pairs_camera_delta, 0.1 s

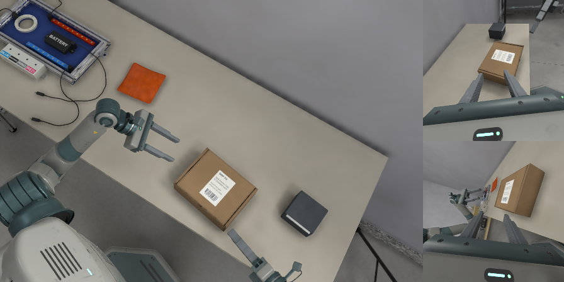R 73 304 1203, -60 -62 50, 22 47 85, 60. L -131 28 1279, 69 43 58, -22 89 -41, 60. Base. Camera 2209, 8 -40 -91

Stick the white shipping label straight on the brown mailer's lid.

done
